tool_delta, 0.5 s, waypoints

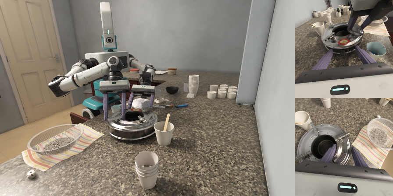R -151 283 580, 2 82 -58, -100 2 -1, 63. L -56 305 690, -18 50 -85, -98 -6 17, 94. Camera 337, -1 32 95, 100 4 0

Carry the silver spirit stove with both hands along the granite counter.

R513501475506499502490 L534504484504500506499
